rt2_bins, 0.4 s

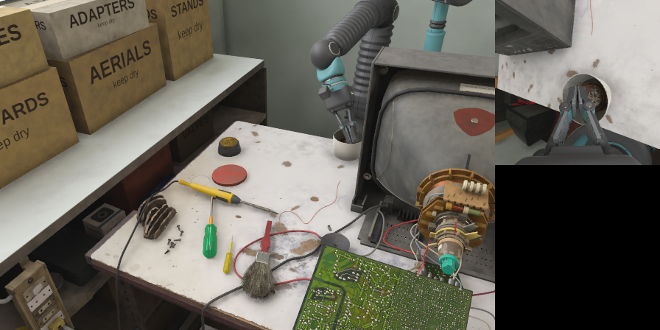R 284 315 53, -6 64 -76, 70 -52 -49, 2. Camera 816 1110 591, -24 -80 -55, -95 32 -4

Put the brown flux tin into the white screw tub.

0 128 128 126 128 128 128 209
